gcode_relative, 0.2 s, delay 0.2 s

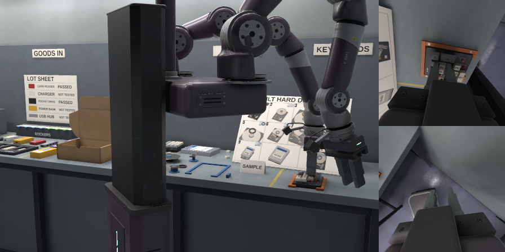R 339 -287 948, 30 -10 -95, -3 -100 9, 28. L 466 -9 892, -2 1 -100, -76 -65 1, 17. Base. Camera -491 -983 1245, 45 88 -15, 89 -46 0

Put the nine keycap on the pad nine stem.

T2 G91 G1 X-1.0 Y0.1 Z-0.1 A0.0 B0.0 C0.0 S12.3
